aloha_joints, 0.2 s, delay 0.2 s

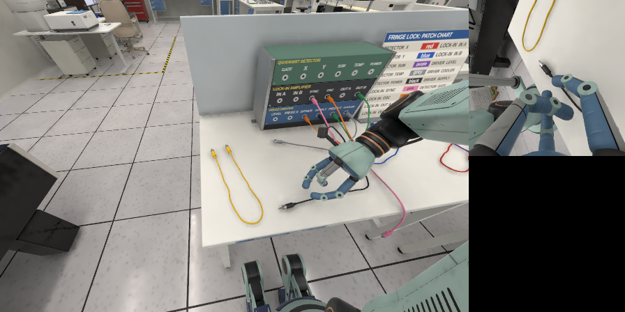R joints 37 -6 117 34 99 31, 267 -27 917, -18 71 -68, 14 -67 -73, 26, tips 0 29 108, 15 9 147, -15 9 146. Torso joints 36. Base. Head -9 49. Camera 96 199 1276, 65 -10 -75, -15 -99 0
[0.649, -0.096, 2.039, 0.596, 1.722, 0.534, 0.19, 0.000, 0.029, 0.108, 0.015, 0.009, 0.147, -0.015, 0.009, 0.146, 0.036, 0.000, 0.000, 0.000, -0.150, 0.851]

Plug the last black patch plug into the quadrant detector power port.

[0.617, -0.090, 2.079, 0.597, 1.733, 0.449, 0.19, 0.000, 0.029, 0.109, 0.015, 0.009, 0.147, -0.015, 0.009, 0.147, 0.036, 0.000, 0.000, 0.000, -0.153, 0.851]
